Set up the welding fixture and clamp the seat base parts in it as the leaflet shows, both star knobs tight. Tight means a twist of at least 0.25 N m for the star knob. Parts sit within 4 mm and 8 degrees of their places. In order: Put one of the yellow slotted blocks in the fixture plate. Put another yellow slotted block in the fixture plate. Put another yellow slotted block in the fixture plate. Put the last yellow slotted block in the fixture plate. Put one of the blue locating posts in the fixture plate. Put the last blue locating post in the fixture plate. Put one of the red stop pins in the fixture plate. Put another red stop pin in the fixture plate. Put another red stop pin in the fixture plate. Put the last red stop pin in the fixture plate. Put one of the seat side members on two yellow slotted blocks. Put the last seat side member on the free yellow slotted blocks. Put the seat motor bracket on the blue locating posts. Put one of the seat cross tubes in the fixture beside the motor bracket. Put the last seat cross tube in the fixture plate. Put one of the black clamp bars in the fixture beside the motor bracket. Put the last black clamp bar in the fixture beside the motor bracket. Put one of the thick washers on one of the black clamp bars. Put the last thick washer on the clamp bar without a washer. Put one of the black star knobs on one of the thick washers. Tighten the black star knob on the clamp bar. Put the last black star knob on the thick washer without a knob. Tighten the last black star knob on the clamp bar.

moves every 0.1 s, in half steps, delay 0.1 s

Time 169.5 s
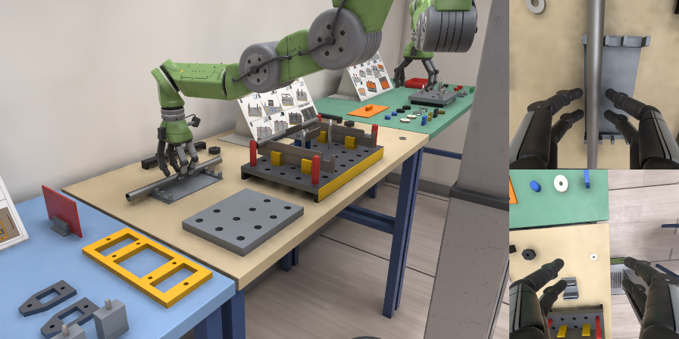C522 R636569604500600500574500432087t518448647i518552647m482552647r482448647e616519530 L443607504500600500577500436032t518523647i518476646m482476647r482524647e503531458

hold
hold
L501500498
hold
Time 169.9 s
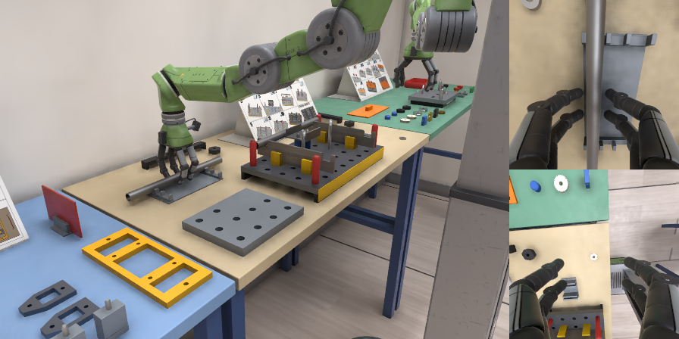C522 R636569604500600500574500432087t518448647i518552647m482552647r482448647e616519530 L443609504500600500577500436032t518523647i518476646m482476647r482524647e503531458

Lt500497500i500502500m500504500r500497500
Lt500494500i500508500m500506500r500495500
Li500510500r500495500
Lt500494500i500505500m500506500r500495500
Lt500495500i500505500m500505500r500495500
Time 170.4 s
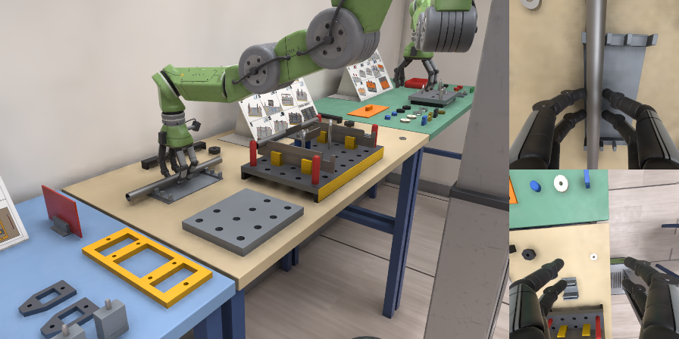C522 R636569604500600500574500432087t518448647i518552647m482552647r482448647e616519530 L443610505500600500577500436020t518518647i518482647m482482647r482519647e503531458

Lt500495498i500507498m500507498r500493498
Lt500486493i500521490m500521490r500480491
Lt500479489i500531483m500531483r500471484
Lt500481491i500527486m500527486r500475487
